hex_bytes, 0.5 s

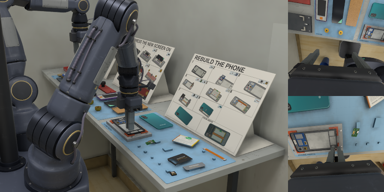R -50 466 1079, 1 100 -1, 48 -1 -88, 9. L -267 274 1363, 0 100 0, 53 0 -85, 110. Base. Camera 515, 0 31 95, 100 0 0

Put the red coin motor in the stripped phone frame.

80079A87B800800800EE8800800800800800800000800800800
